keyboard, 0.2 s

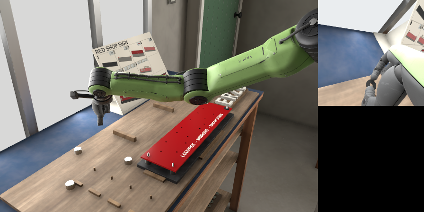R -204 501 855, 0 100 0, -21 0 98, 7, tips 18 31 107, 18 61 108, 7 45 63, -10 42 56. Base. Camera 579, 0 45 89, 100 -1 0

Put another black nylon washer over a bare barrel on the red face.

> d2 r2 x7 B -23 0 2.1
